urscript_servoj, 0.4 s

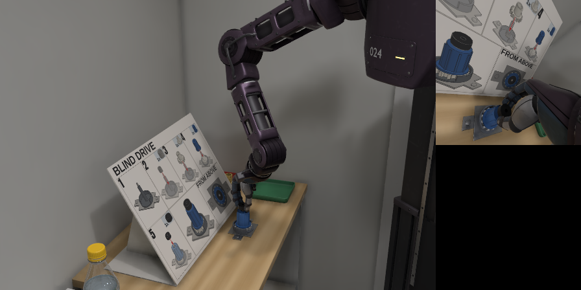R joints 53 52 -133 104 -156 76 0, 242 -348 75, 0 0 -100, 11 -99 0, 22, tips 12 22 105, 20 56 106, 5 57 106, -8 34 56, -18 33 50. Torso joints 901. Base. Camera 728 666 674, -36 -86 -36, -92 39 -2
servoj([0.9244, 0.9160, -2.3191, 1.8140, -2.7181, 1.3311, -0.0064])
rq_move(187)
set_thumb([0.012, 0.022, 0.105])
set_index([0.020, 0.056, 0.106])
set_middle([0.005, 0.057, 0.106])
set_ring([-0.008, 0.034, 0.056])
set_little([-0.018, 0.033, 0.050])
set_torso([0.901])
set_base([0.000, 0.000, 0.0000])

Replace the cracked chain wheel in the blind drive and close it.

servoj([0.8806, 0.9214, -2.0721, 1.6588, -2.2120, 1.3149, 0.1790])
rq_move(243)
set_thumb([0.014, 0.037, 0.100])
set_index([0.019, 0.048, 0.103])
set_middle([0.005, 0.047, 0.102])
set_ring([-0.008, 0.033, 0.052])
set_little([-0.017, 0.033, 0.047])
set_base([0.000, 0.000, 0.0001])
